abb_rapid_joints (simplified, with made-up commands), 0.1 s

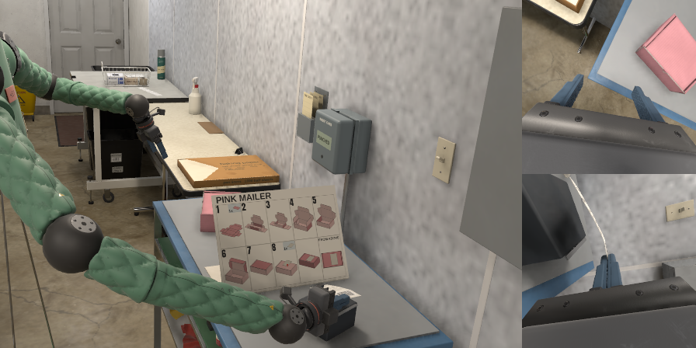R joints 46 53 -65 56 16 34 -39, 972 -598 144, 88 47 -7, 7 4 100, 0. L joints 22 69 -38 131 42 -83 72, 609 402 231, 40 14 -91, 34 -94 1, 85. Torso joints 859. Base. Camera 400 -1734 893, 27 91 -33, 96 -26 6
T_ROB_R: MoveAbsJ [45.5,53.3,-64.7,55.6,16.5,34.0,-38.5], v10, fine, tool0;
T_ROB_R: g_MoveTo 0.1;
T_ROB_L: MoveAbsJ [21.8,69.1,-37.9,130.7,42.0,-83.3,72.1], v10, fine, tool0;
T_ROB_L: g_MoveTo 85.2;
Set_torso [859.3];
Set_base [0.0,0.0,0.0];

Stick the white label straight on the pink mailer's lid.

T_ROB_R: MoveAbsJ [45.6,53.2,-64.7,55.3,16.5,34.3,-38.5], v20, fine, tool0;
T_ROB_R: g_MoveTo 0.2;
T_ROB_L: MoveAbsJ [21.8,69.0,-37.9,130.7,41.9,-83.3,72.1], v20, fine, tool0;
Set_base [-0.1,0.0,0.0];
